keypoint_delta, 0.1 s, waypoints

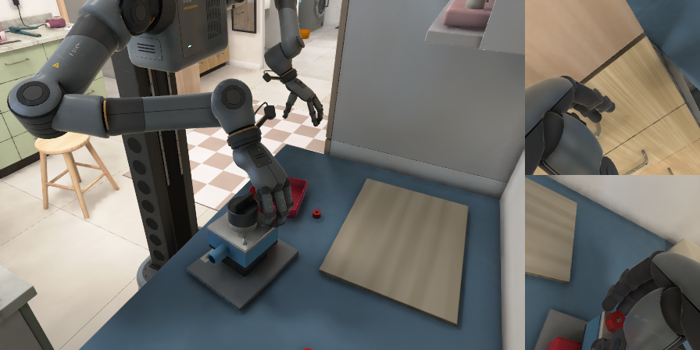R 18 451 550, 0 100 0, 58 0 -81, 34, tips 17 24 124, 26 71 125, 6 78 126, -15 71 121. L 139 534 1153, 0 100 0, -90 0 44, 96, tips 17 13 122, 29 -106 123, 6 -107 125, -18 -107 121. Camera 580, 0 56 83, 100 -1 0

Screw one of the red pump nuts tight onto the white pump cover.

R496503487500499494502500507t499500500i500500499m500491498r500499500 L499499499501501501500500501
